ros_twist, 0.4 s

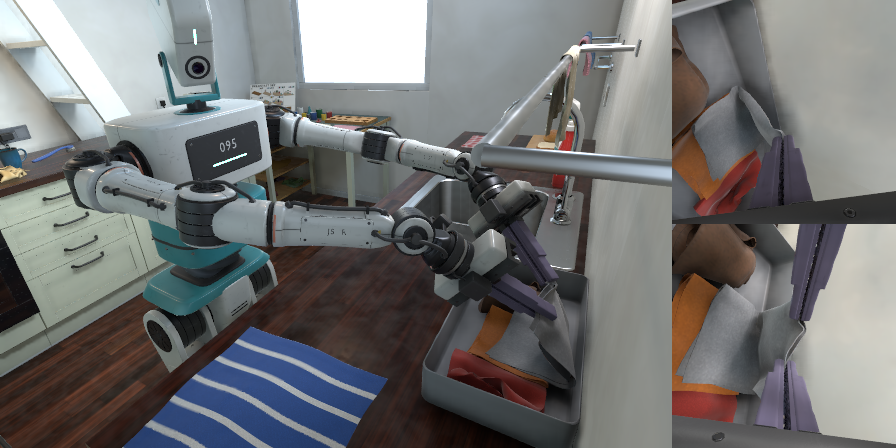R 805 13 1027, 72 39 -57, 61 2 79, 3. L 794 92 1045, 68 -52 -52, 61 2 79, 2. Base. Camera 823 -566 1444, -52 73 -44, 83 55 -6

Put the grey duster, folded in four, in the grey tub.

right_twist: {linear: {x: -0.047, y: -0.001, z: -0.034}, angular: {x: -0.01, y: 0.24, z: 0.00}}
right_gripper: {position: 0.001}
left_twist: {linear: {x: -0.054, y: -0.001, z: -0.041}, angular: {x: -0.01, y: 0.24, z: 0.01}}
left_gripper: {position: 0.000}
cmd_vel: {linear: {x: 0.000, y: 0.000}, angular: {z: 0.000}}
